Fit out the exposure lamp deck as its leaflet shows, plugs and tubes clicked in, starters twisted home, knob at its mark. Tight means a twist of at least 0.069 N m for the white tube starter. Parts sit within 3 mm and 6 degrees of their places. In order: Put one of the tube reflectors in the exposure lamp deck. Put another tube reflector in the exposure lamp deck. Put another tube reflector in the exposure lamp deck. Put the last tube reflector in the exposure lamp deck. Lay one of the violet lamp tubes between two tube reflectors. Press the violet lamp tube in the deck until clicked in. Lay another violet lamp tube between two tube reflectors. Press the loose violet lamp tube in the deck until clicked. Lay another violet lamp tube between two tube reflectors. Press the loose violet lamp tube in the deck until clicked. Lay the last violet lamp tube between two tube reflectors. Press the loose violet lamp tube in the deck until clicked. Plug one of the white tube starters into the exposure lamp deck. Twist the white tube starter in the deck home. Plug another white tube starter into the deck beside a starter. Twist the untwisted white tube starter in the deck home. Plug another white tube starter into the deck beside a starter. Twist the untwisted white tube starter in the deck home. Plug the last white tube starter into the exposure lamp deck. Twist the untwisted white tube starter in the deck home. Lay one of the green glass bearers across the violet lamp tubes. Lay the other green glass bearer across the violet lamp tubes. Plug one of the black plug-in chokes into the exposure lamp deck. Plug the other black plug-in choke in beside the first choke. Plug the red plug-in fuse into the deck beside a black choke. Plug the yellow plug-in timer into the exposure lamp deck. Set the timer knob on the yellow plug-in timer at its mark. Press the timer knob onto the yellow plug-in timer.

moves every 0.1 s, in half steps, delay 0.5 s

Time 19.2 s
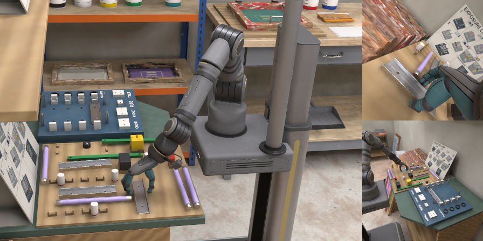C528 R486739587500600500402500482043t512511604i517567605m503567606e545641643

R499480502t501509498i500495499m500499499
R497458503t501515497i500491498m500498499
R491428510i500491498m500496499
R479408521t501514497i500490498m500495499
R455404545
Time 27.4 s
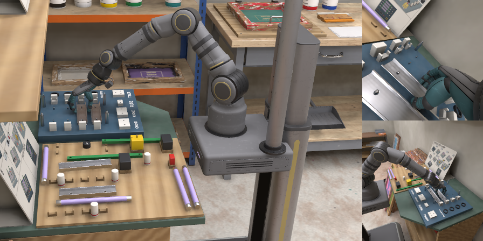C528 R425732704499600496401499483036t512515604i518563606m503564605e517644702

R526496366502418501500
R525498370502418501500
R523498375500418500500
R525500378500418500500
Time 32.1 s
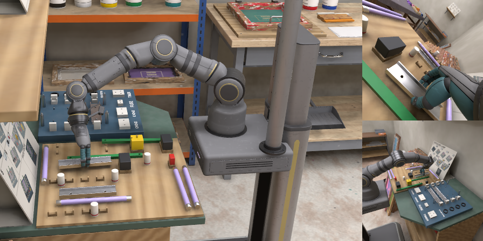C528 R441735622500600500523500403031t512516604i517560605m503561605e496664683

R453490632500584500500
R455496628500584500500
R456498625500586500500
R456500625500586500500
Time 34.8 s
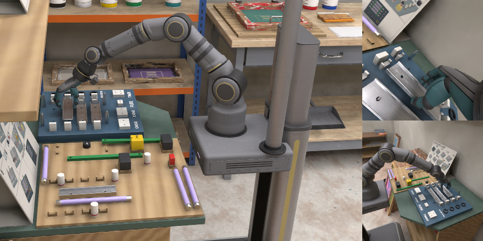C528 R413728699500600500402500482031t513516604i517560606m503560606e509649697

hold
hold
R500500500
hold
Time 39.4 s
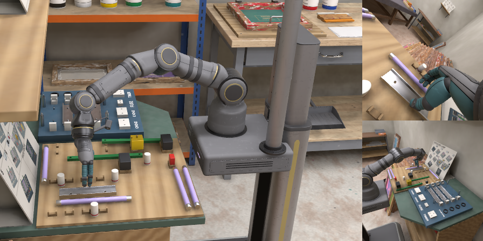C528 R448729586499600497516498401041t513512605i518566606m503567606e498666665

R499530502
R501518502
hold
hold
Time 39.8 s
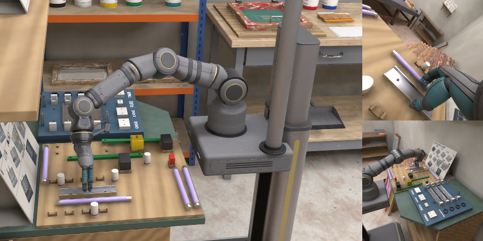C528 R448735586500600500518500402045t512511605i518568606m503568606e497670663

hold
hold
hold
R499500502t500503500i500497500m500496500
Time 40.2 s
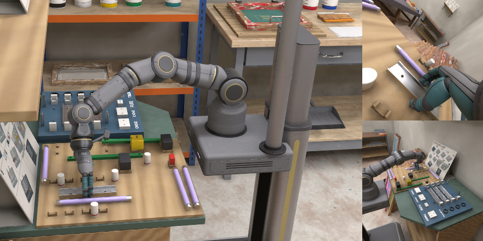C528 R448739586500600500519500402045t512510605i518568606m503568606e496671663

Rt500506500i500492500m500494500
Ri500495500
Rt500505500i500494500m500494500
R500500500t500504500i500495500m500494500
R500496500t500503499i500496499m500499499
R499480502500502500500t501508498i500494498m500499498
R499458504t501514497i500492498m500497498
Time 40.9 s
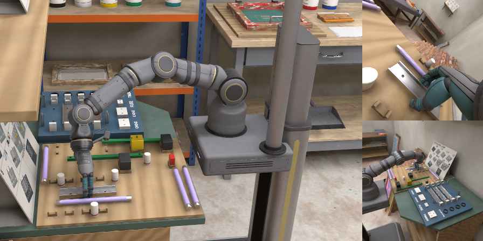C528 R448739586500600500519500402037t512514605i518563606m503564606e496672663

R495430515500506500500t501514497
R489412530500510500500t501514497i500491498m500496499
R474408563500522500500
R458418596500532500500t501513498i499490498
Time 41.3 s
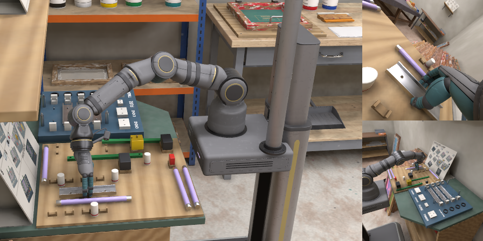C528 R448739586500600500519500402033t512515605i518560606m503561606e496671663

R444444629500544500500
R436470648500554500500
R433488657500562500500
R432496661501568498500
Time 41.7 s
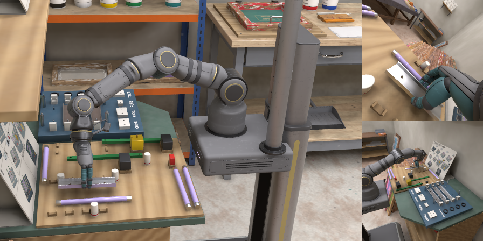C528 R447728589500600500515500401031t513517604i518560605m503561605e498664666

R431498663501572498500
R431500663500574500500
R432500661500576500500
R432500661500576500500
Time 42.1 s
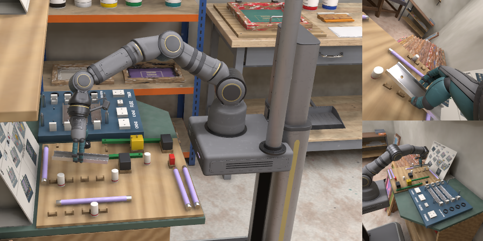C528 R438720608500600500490500400031t512516604i517560605m503561605e502654679

R432498661500576500500
R433498659502574501500
R434498655502570501500
R436498650502564501500
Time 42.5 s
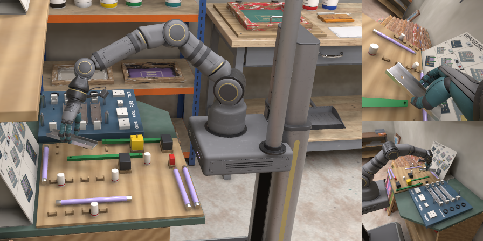C528 R427720634500600500452500412031t512516604i517560605m503561605e507649687

R438500640502556501500
R444500627500550500500
R451504613500540500500
R460510598501532502500
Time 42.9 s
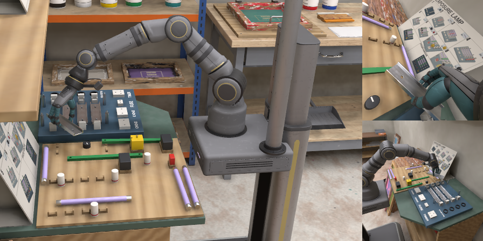C528 R418720657500600500423500436031t512516604i517560605m503561605e508648690

R468524578501524502500
R477536556502516501500
R486542533500510500500
R493540517
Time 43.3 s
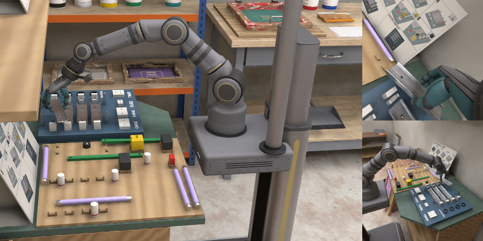C528 R407720680501600500406501465031t512516604i517560605m503561605e506651692

R498526506
hold
R500504500
hold
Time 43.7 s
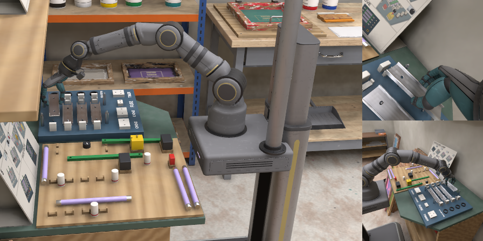C528 R401724695500600500402500480031t512516604i517560605m503561605e501658695

hold
hold
hold
R499514502496502499500
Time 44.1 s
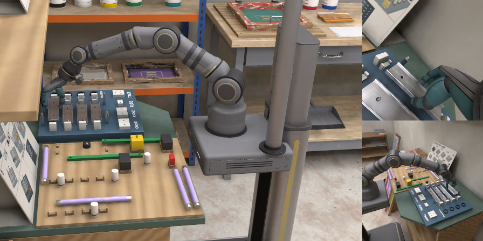C528 R401728696500600500402500482031t512516604i517560605m503561605e501659695

R499528502492502498500
R499536502
R499530502
R500520500
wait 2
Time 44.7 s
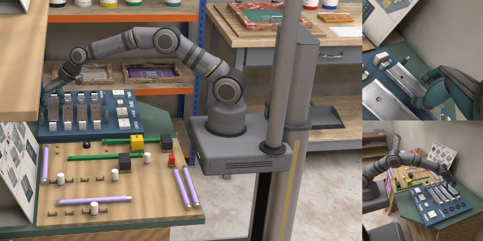C528 R401728696500600500402500482031t512516604i517560605m503561605e500659695

hold
hold
R500500500t500507499i500495499m500498500
Rt500499500i500499500m500499500
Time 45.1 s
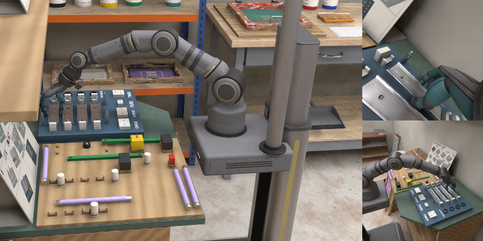C528 R400734696501600497402501483031t512516604i517560605m503561605e499662697

Ri500501500m500501500
R498496499t500499500i500502500m500502500
R499470498t500499500i500503500m500503500
R499440491t500497500i500503500m500503500
R504410468
R509400436499498502500t500499500i500503500
R519418391498496499500m500501500
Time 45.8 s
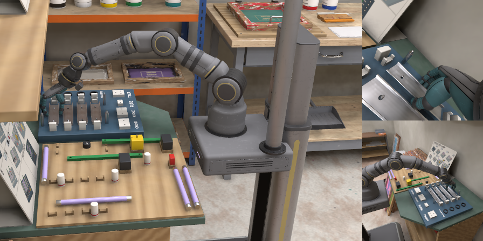C528 R400734696501600497402501483035t512514604i517562606m503562605e499662697

R523446355498494499500
R527474328496494499500
R528488320496494499500
R530496321496492499500
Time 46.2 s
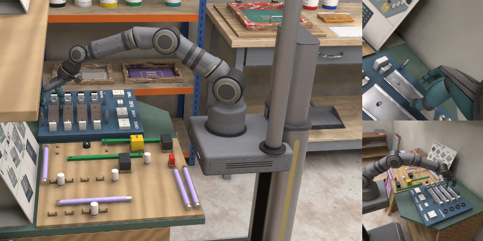C528 R401723692501600496402500482040t512512604i517565606m503565605e501657694

R529498323496492499500
R527500335498492499500
R524502346498494501500
R521512364
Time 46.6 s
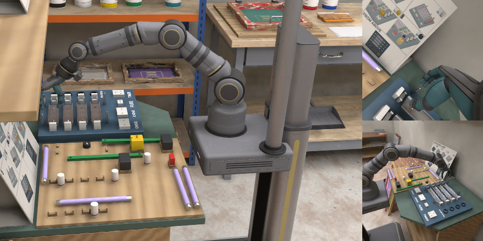C528 R404716671501600495402500480040t512512604i517566606m503566605e504652686

R519522384498496499500
R515538410
R510548438
R507552464
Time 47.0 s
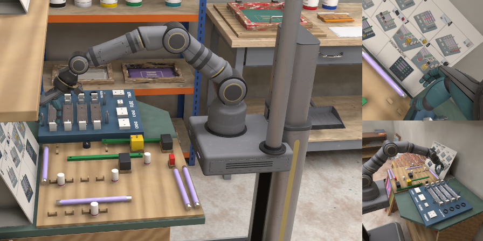C528 R409716643502600494403500476040t512513604i517566606m503566605e506650674

R503546484
R501532496
R499516502
hold
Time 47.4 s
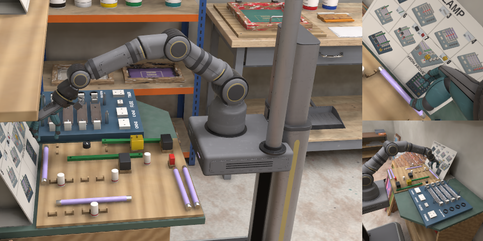C528 R412721623502600493404501474040t512513604i517566606m503566605e506654663

hold
hold
hold
hold
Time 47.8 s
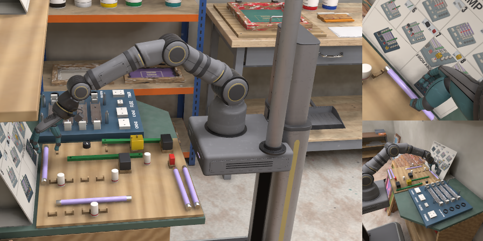C528 R412727621502600493404500473040t512513604i517566606m503566605e505656661

R494494521502502501500t501505500i500495500m500495500
R489490543504504501500
R481490569508508502500t500505500i500494500m500495500
R477494581510512503500t500504500i500494500m500495500
R477502581510512503500t500504500
R480506571508510502500t500501500i500498500m501500500
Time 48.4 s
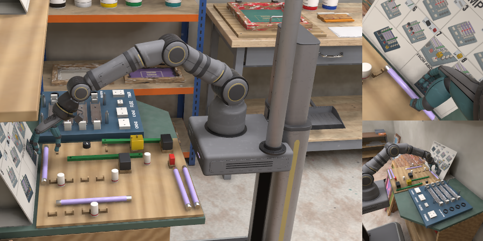C528 R412727621502600493404500474039t512513604i517565606m503565605e505656661

R487506548t500505499i500496499m500499500
Rt500502500i501500500m500499500
Rt500503500i500498500
Rt500500501i500501500
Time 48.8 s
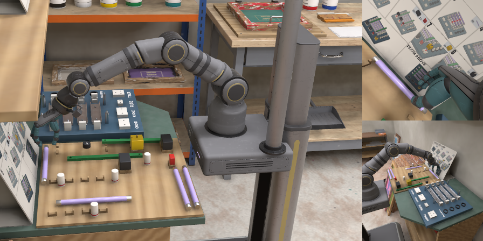C528 R409726633501600498402500479026t513519605i517558606m503558605e504655664

Ri500501500
Rt500499500
B500504500
B500517500
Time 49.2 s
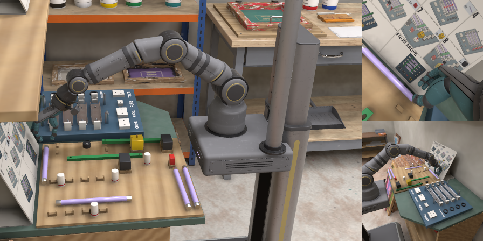C528 R407727639500600500402500481022t513522604i518556605m503557605e504655666

B500532500
B500543500
B500542499
B500532499
B500515500
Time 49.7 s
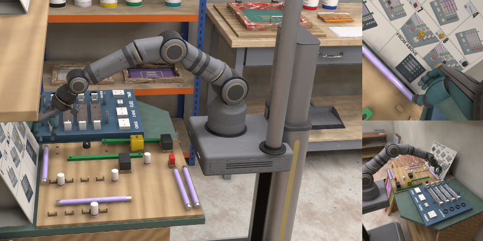C528 R407727638500600500402500481023t513521605i518557605m503557605e504655665

hold
hold
hold
hold
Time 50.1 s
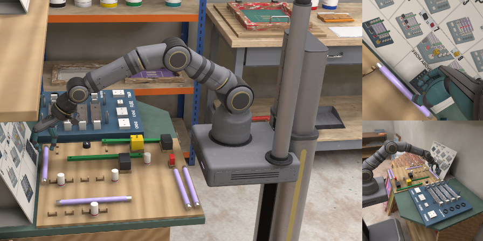C528 R410727621500600500402500481023t513521605i518557605m503557605e507655650

hold
hold
R501506504
R500512506
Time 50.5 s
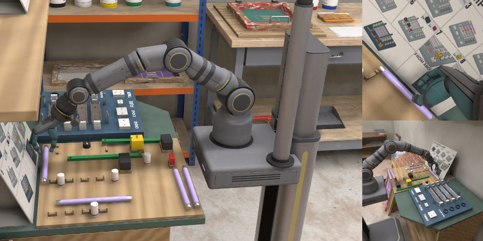C528 R410727620500600500402500481023t513521605i518557605m503557605e507655647

R500514506
hold
hold
hold
hold
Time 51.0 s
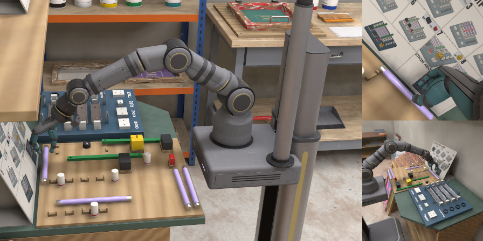C528 R410728620500600500402500481023t513521605i518557605m503557605e507655647

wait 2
R500514500
R500530500
R500544500
R500544500
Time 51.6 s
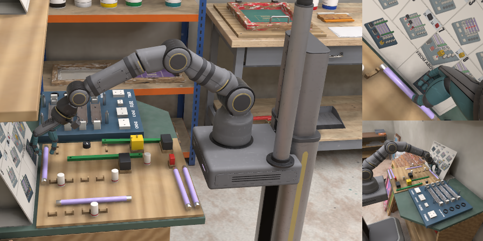C528 R410729621500600500402500481023t513521605i518557605m503557605e507655647

R500538500
R502530501
hold
R499508502
hold
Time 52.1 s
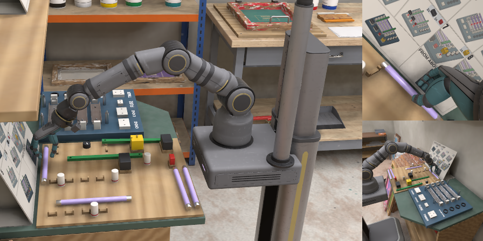C528 R410734620500600500402500481023t513521605i518557605m503557605e506658646

hold
hold
Rt500503500i500497500m500498500
R500502500t500505500i500495500m500495500
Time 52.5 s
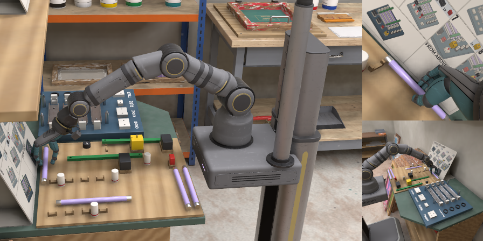C528 R411738620500600500402500481023t513521605i518557605m503557605e505659646

Rt500505500i500495500
Rt500505500i500495500m500495500
Rt500502500i500498500m500499500
R501496502t500506498i500496498m500499499
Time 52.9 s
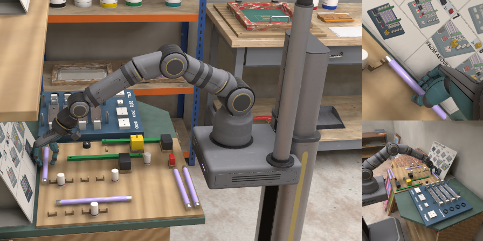C528 R410739620500600500402500481023t513521605i518557605m503557605e505659646

R501478502t501512496i499493497m500497498
R502456507t501513495i499492497
R507428519m500496499
R513412540t501512496i500491497
R526416579
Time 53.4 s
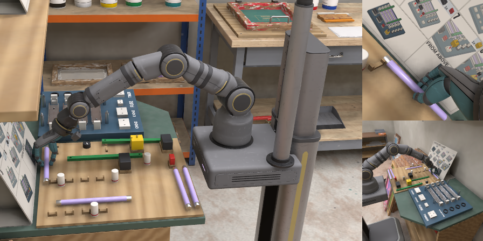C528 R410739620500600500402500481013t513526605i518552606m503552605e505659646

R537432618
R547460648
R553480662
R557494670
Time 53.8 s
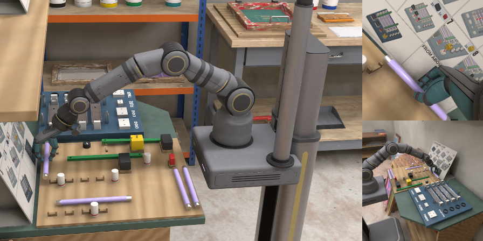C528 R411734621500600500402500481011t513528604i517551605m503552605e506657647

R557498670
R556498667
R553498662
R550498653
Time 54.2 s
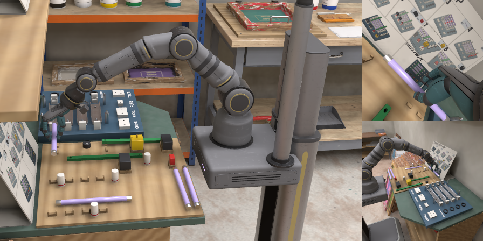C528 R416722637500600500402500481011t513528604i518551605m503552605e513646656

R547500642m501495498
R541500625
R537500612
R532500595501502498500
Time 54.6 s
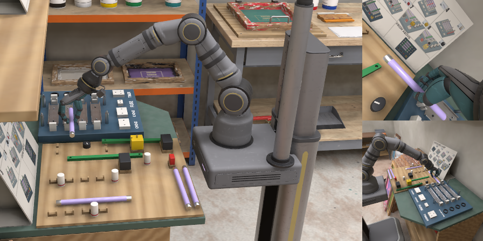C528 R426722667500600500402500481011t513528604i518551605m503552605e522640674

R526502579
R519510556
R510516535
R504516516
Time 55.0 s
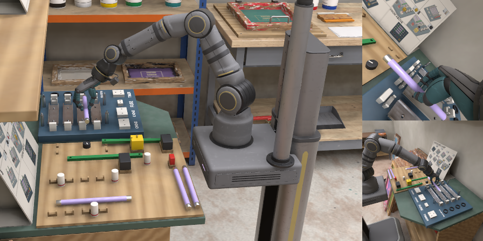C528 R433721689500600500402500481011t513528604i518551605m504552605e527640684

hold
hold
R500500500
hold
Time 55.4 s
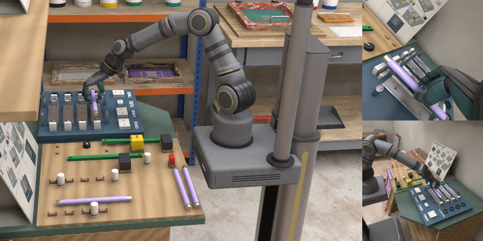C528 R437722702500600500402500482011t513528604i518551605m504552605e529641688

hold
hold
R500516500502500501500
R500532500504502501500
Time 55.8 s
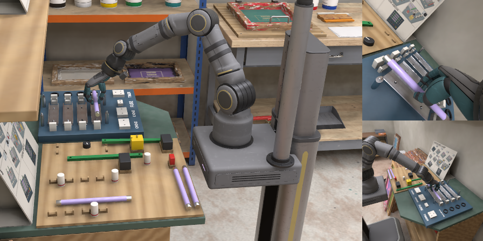C528 R438724703501600500402500482011t513528604i518551605m504552605e529641689

R500540500504502501500
R501536498
hold
R500510500
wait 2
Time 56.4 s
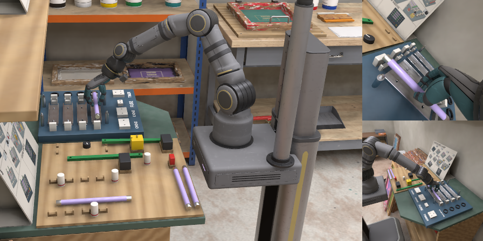C528 R438727703500600501402500483011t513528604i518551605m504552605e528642689

hold
R500488500
R500476500
R500470500504500501500
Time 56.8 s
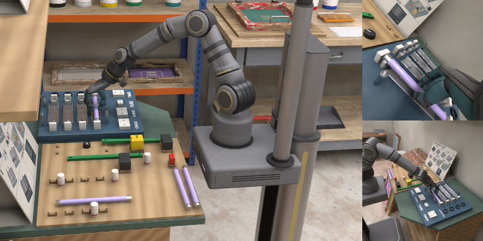C528 R438731703500600502401500483011t513528604i518551605m504552605e527643690

R499472498
R499484498504500501500
hold
R500496500
hold
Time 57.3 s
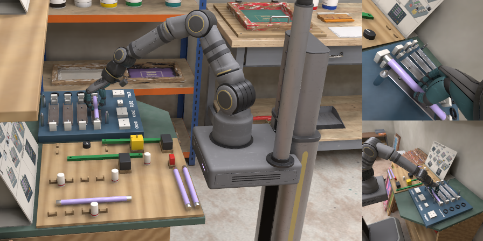C528 R438729703500600502401500483011t513528604i518551605m504552605e528642690

hold
hold
hold
R500512500500502500500t502511497i499492498
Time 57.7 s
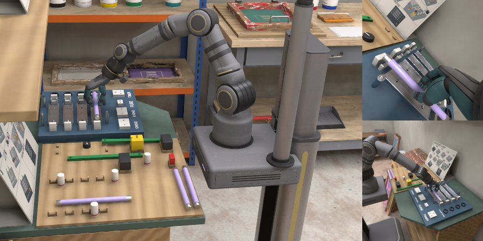C528 R438726703499600504401500483011t513528604i518551605m504552605e529641688

R500524500
R500530500498502499500
R498526499
R498516499
hold
R500504500
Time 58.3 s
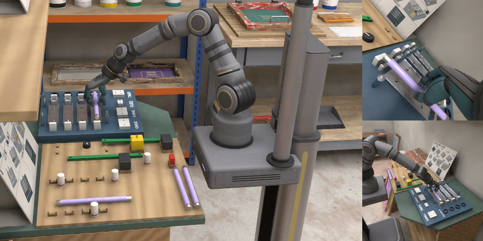C528 R438727703499600504401500484011t513527604i518551605m504552605e528641688

hold
hold
Rt501506499i500496499m500498499
Rt500499500i500499500m500499500
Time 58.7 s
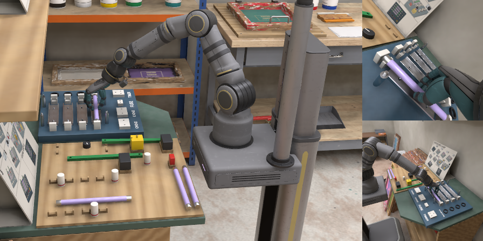C528 R438730703499600503401500484011t513527604i517551605m504551605e527642690

R499494502496498499500i500501500m500501500
R501486502494496498500t500499500i500502500m500502500
R501480502494496498500t500498500i500502500m500503500
R502476501i500502500
hold
